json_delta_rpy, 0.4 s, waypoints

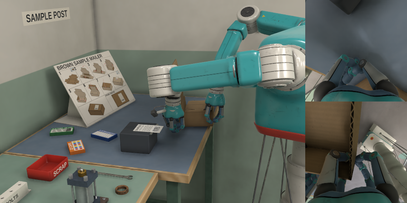R 393 -72 29, 6 5 -100, -97 23 -4, 4, tips 0 -13 117, 6 0 114, 0 4 114, -15 0 119. L 490 84 10, 4 -4 -100, 92 39 2, 0, tips 0 -25 78, -14 0 92, 0 1 107, -100 0 105. Base. Camera -246 1159 554, 59 -75 -30, -80 -60 -4

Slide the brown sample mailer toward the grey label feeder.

{"right": {"position": {"x": -2.1, "y": -8.0, "z": 0.8}, "rotation": {"roll": 0.0, "pitch": -0.3, "yaw": -1.9}, "grip": 0.00, "thumb": {"thumb_x": -1.0, "thumb_y": 10.1, "thumb_z": -6.1}, "index": {"index_x": -17.0, "index_y": 0.0, "index_z": -12.8}, "middle": {"middle_x": 0.0, "middle_y": -16.9, "middle_z": -14.8}, "ring": {"ring_x": 30.0, "ring_y": 4.0, "ring_z": -27.0}}, "left": {"position": {"x": 1.2, "y": -10.4, "z": 1.1}, "rotation": {"roll": -0.1, "pitch": -0.3, "yaw": -1.9}, "thumb": {"thumb_x": 0.0, "thumb_y": 1.3, "thumb_z": 7.7}, "index": {"index_x": -3.7, "index_y": 0.0, "index_z": -10.9}, "middle": {"middle_x": 0.0, "middle_y": 11.2, "middle_z": -12.3}, "ring": {"ring_x": -0.9, "ring_y": 0.0, "ring_z": -1.1}}, "base": {"forward": 0.4, "left": -0.2, "turn_left": 0.2}}
